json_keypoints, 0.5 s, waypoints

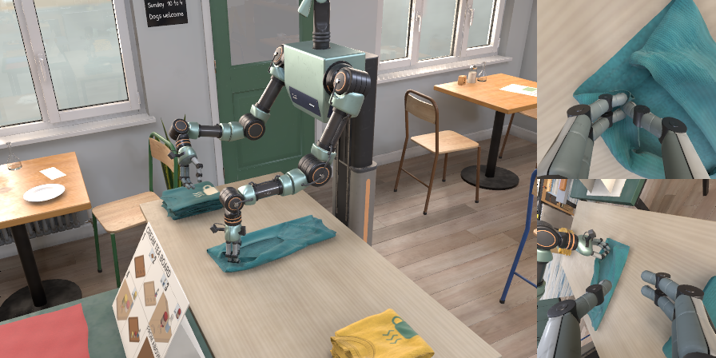R 558 -100 196, 1 73 -69, 47 -61 -64, 40, tips 0 -29 146, 12 28 147, -12 28 147. L 521 212 20, 1 2 -100, -61 -79 -2, 0, tips 0 4 141, 12 -7 144, -12 -7 144. Base. Camera 997 1612 1035, -36 -82 -43, -91 42 -4
{"right": {"points": [556.6, -187.1, 278.9, 543.8, -81.6, 215.4, 572.3, -118.4, 177.2], "thumb": [0.0, -29.2, 145.8], "index": [11.5, 28.1, 146.9], "middle": [-11.5, 28.1, 146.9]}, "left": {"points": [519.4, 210.6, 139.6, 515.0, 204.6, 19.5, 527.3, 220.4, 19.9], "thumb": [0.0, 4.2, 141.4], "index": [11.5, -7.1, 144.2], "middle": [-11.5, -6.7, 144.4]}, "base": [0.0, 0.0, 0.000]}

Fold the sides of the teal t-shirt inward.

{"right": {"points": [556.7, -186.9, 278.9, 543.9, -81.5, 215.5, 572.4, -118.3, 177.2], "thumb": [0.0, -29.3, 145.8], "index": [11.5, 28.2, 146.8], "middle": [-11.5, 28.2, 146.9]}, "left": {"points": [521.6, 213.1, 142.2, 517.2, 207.1, 22.0, 529.4, 222.9, 22.4], "thumb": [0.0, -10.5, 133.5], "index": [11.5, 6.9, 138.2], "middle": [-11.5, 7.3, 138.4]}}
